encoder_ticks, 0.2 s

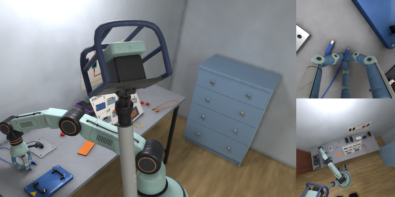R joints -22 61 44 2 81 -84, 542 256 18, -28 0 -96, -25 97 7, 9, tips 0 -15 144, 10 5 143, -10 6 143. Torso joints 229. Base. Camera -415 746 1072, 43 -74 -51, -83 -55 11
1799,2741,2549,2074,2971,1096,9,0,-15,144,10,5,143,-10,6,143,229,0,0,2048

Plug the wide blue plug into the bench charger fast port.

1805,2723,2551,2074,2987,1090,23,0,-20,146,18,10,146,-18,10,146,229,0,0,2048
